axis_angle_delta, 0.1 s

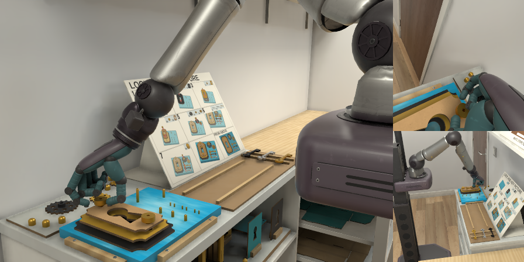R 529 124 47, -11 11 -99, 81 59 -2, 18, tips 17 24 107, 17 69 108, 6 43 74, -10 40 66, -21 40 59. Base. Camera 7 582 346, 53 -82 -22, -84 -55 0

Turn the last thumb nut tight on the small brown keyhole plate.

position: 0.3 -0.6 0.2; rotation: -0.01 -0.07 1.00 41.1; gripper: 1.8; thumb: 0.0 0.0 0.0; index: 0.0 0.0 0.0; middle: 0.0 0.0 0.0; ring: 0.0 0.0 -0.1; little: -0.1 0.0 -0.1
base: 0.0 0.0 0.0
